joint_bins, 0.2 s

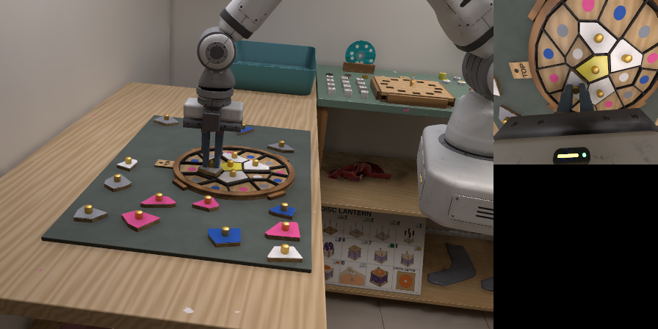R joints -19 41 102 0 37 96, 575 177 43, 0 0 -100, -98 -22 0, 11. Torso joints 511. Camera 269 1085 447, 23 -89 -39, -96 -28 7

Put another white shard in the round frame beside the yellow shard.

128 131 127 128 127 128 56 128
